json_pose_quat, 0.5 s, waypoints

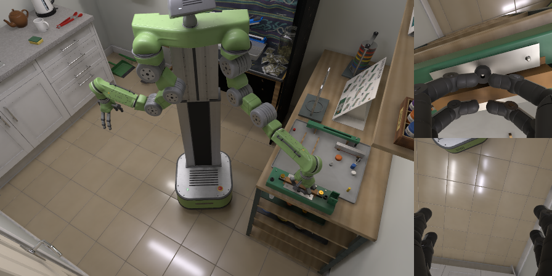R 22 -514 143, 0 0 -100, 95 -31 0, 126, tips 18 -74 147, 18 74 147, -18 74 147, -18 -74 147. L 483 525 74, -8 9 -99, -76 -65 0, 10, tips 18 13 131, 18 -13 131, -18 -12 130, -18 12 130. Base. Camera 1136 77 1341, -62 -2 -79, 2 100 -4
{"right": {"position": [0.022, -0.514, 0.143], "rotation": [0.000, -0.808, -0.589, -0.001], "gripper": 0.126, "thumb": [0.018, -0.074, 0.147], "index": [0.018, 0.074, 0.147], "middle": [-0.018, 0.074, 0.147], "ring": [-0.018, -0.074, 0.147]}, "left": {"position": [0.483, 0.525, 0.074], "rotation": [0.026, -0.908, 0.415, 0.053], "gripper": 0.010, "thumb": [0.018, 0.013, 0.131], "index": [0.018, -0.013, 0.131], "middle": [-0.018, -0.012, 0.130], "ring": [-0.018, 0.012, 0.130]}, "base": [0.000, 0.000, 0.000]}

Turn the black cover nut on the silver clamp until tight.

{"right": {"rotation": [0.000, -0.809, -0.588, -0.001]}, "left": {"position": [0.478, 0.506, 0.075], "rotation": [-0.011, -0.985, -0.162, 0.059], "gripper": 0.009}}
